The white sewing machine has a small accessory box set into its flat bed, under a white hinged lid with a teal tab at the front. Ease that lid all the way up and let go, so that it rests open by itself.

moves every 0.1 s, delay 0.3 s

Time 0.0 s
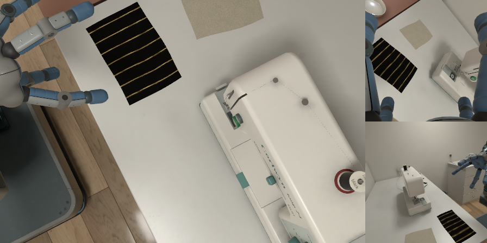C583 R451659300569554548555504416161t500407658i593500658m500593658r407500658e346641233

hold
Rt500508504i496500502m500496502r504500502
Rt500540511i480500508m500480508r520500508
Rt500574508i455500511m500455511r545500511
Rt500599489i443500509m500443509r557500509
Rt500586474i447500503m500447503r553500503
Rt500552477i467500499m500467499r533500499
Ri491500500m500491500r509500500
Rt500507495i498500499m500497499r502500499
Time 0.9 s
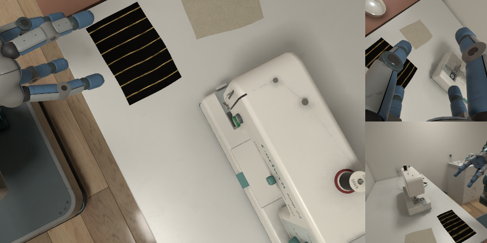C583 R451659300569554548555504416039t500492663i549500669m500549669r451500669e346641233

Rt500499500i495500494m500486492r505500494
Rt500488507i491500477m500482476r509500477
Rt500480509i491500462m500488460r509500462
Rt500483508i496500464m500492463r504500464
Ri501500474m500490470r499500474
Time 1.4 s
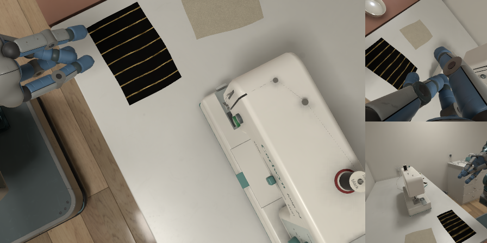C583 R451659300569554548555504416000t500521648i526500666m500531667r474500666e346641233

Rt500497500i502500490m500499485r498500490
Rt500495501i503500497r497500497
Ri501500497m500502497r499500497
R504503495499499500500
R511507488496498499500t500499501m500500499
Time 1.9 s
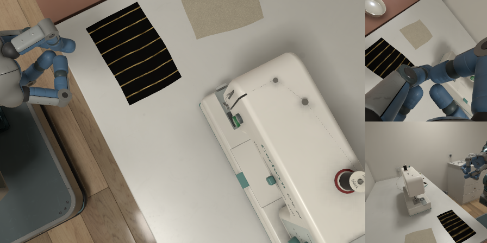C583 R451659300569554548555504416000t500504656i520500627m500520627r480500627e346641233

R520513479493497498500
R525517473491496498500
R530520467490496498500t500501500
R532521464489495498500
R533522464489495497500
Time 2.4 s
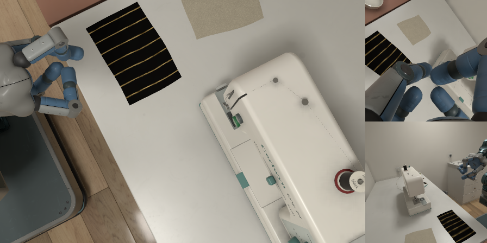C583 R457663294569556546557497418003t500499658i520500624m500521625r480500624e349637232

R533523463489495497500
R533523463488495497500
R533522463488495497500
R533522464489496497500
R533522464489496498500
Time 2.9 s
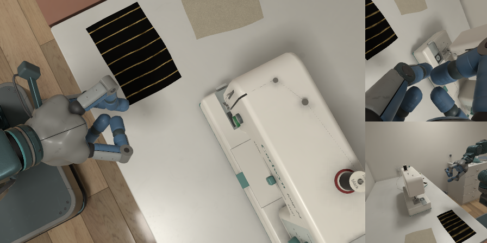C583 R474675275567562540564478426002t500500658i520500624m500521625r480500624e363629232

R533522464488496498500
R533522464488495497500
R531522465489495497500
R529520467490496497500
R524516474491497498500
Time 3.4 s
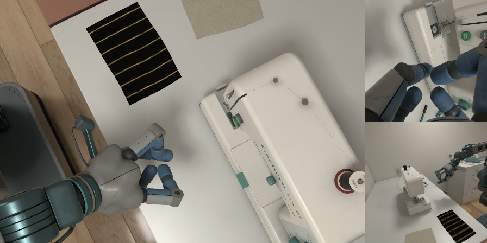C583 R492687256566568532569461439002t500500658i520500624m500521625r480500624e382625229

R518512481493498498500
R510507488
R504502495499500499500
R500500499
hold
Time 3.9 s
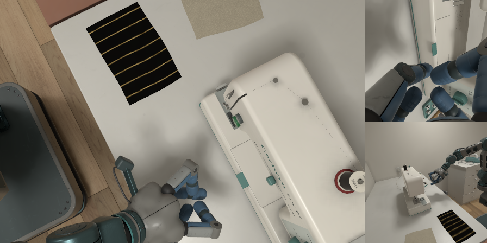C583 R504696241567570526572450451002t500500658i520500624m500521625r480500624e394626226

hold
R503504502500499500500
R509511504500498500500
R515519506500497500500
R520526508500496499500
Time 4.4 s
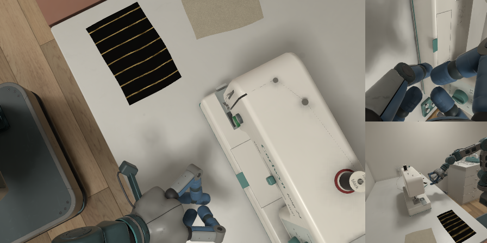C583 R505696241567569526571449452002t500500658i520500624m500521625r480500624e395626225

R522527509500496499500
R521525509501496499500
R517519507501497498500
R514514505501497498500
R511508505
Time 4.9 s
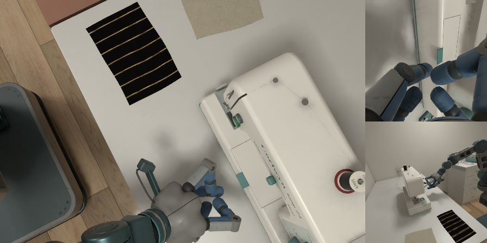C583 R514708244566569530574449456002t500500658i520500624m500521625r480500624e410631225

R508503503500499498500
R504497503
R502493501501500499500
R501491501501500498500
R500490499501500497500
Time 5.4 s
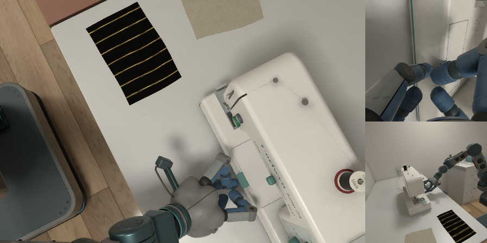C583 R521713247566567533574447459002t500500658i520500624m500521625r480500624e416634224

R499489500502500497500
R500488500503500496500
R503488501503500494500
R506488503503500493500
R508489504504500493500
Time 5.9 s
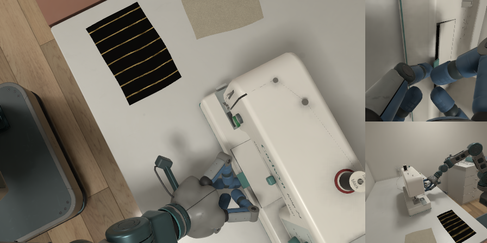C583 R521708247569563535572445457002t500500658i520500624m500521625r480500624e414633224

R509491504504500492500
R509493504504500491500
R509494505505500491500
R509494505505500491500
R509496505504500491500
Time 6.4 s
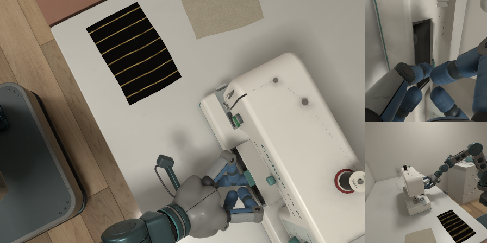C583 R525702249577551539564439454002t500500658i520500624m500521625r480500624e415633223

R509497505504500492500
R509498505504499492500
R508499504504500493500
R507500504504500494500
R506499504502500495500
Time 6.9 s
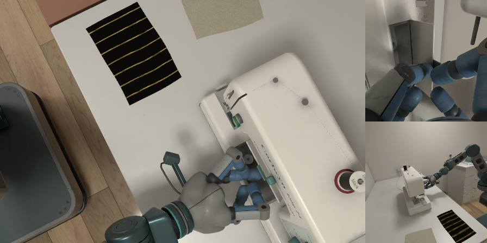C583 R530700252583536542555434448002t500500658i520500624m500521625r480500624e419636221

R506499503501500497500
R504500503501500498500
R504500502
R503500501
R502500501
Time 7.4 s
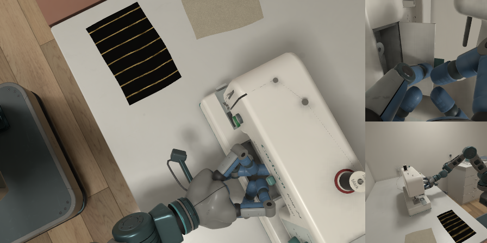C583 R534699254586527544549432446002t500500658i520500624m500521625r480500624e423639221

hold
hold
R495499497
R488499494
R480497489499500502500
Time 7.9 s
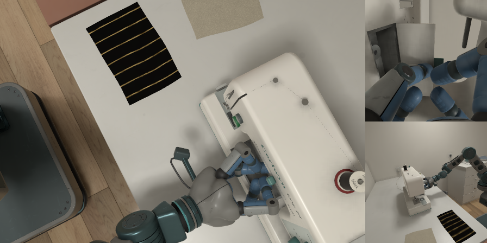C583 R535699254586526544548432445002t500500657i520500624m500521625r480500624e424640221

R474496486498500504500
R468493484496501508500
R465489483495502511500
R464485482493503514500
R466483482492505517500
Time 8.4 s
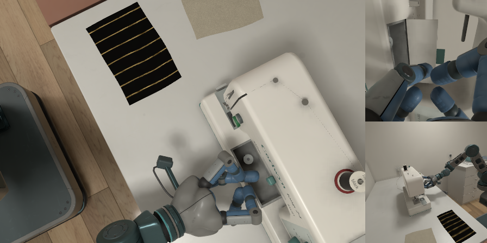C583 R524698249585532542552433447002t500500657i520500624m500521625r480500624e414633219

R471482485492505518500
R477482489493505516500
R484486492495504513500
R490490495497502509500
R495495497498501505500
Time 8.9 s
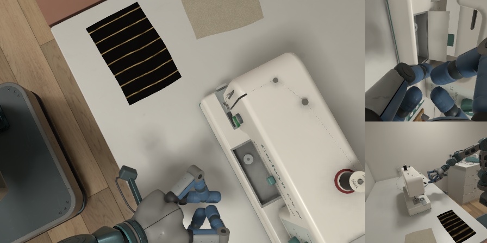C583 R507690240575559530565443450002t500500657i520500624m500521625r480500624e392626223

hold
hold
hold
hold
hold
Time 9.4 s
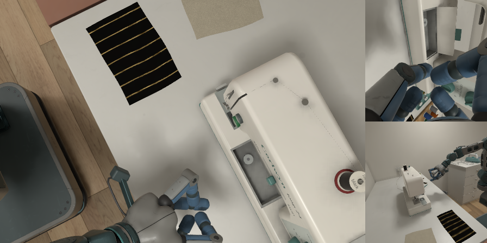C583 R504687239570566527569447451002t500500657i520500624m500521625r480500624e389625224

hold
hold
hold
hold
hold
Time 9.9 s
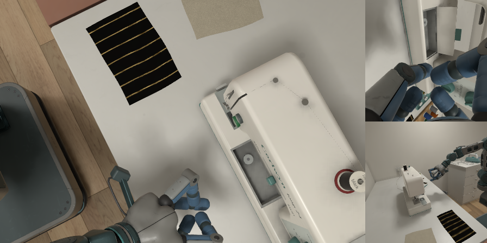C583 R504687239570566527569447451002t500500657i520500624m500521625r480500624e389625224

hold
hold
hold
hold
hold
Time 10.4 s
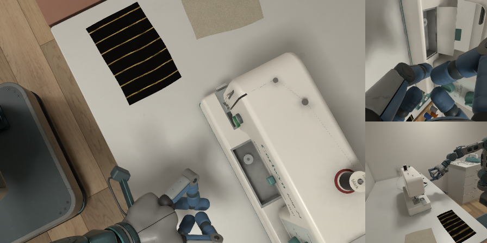C583 R504687239570566527569447451002t500500657i520500624m500521625r480500624e389625224

done
